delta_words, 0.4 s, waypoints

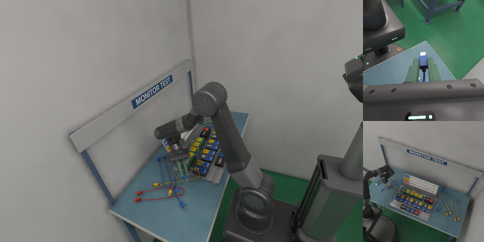R -76 668 580, 20 63 -75, -83 -30 -47, 17. Base. Camera 920, -7 52 85, 99 13 0

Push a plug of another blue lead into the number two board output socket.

R left 4 up 124 away 12 tipaway 8 cw 3 tipleft 22 close 17 B500500500
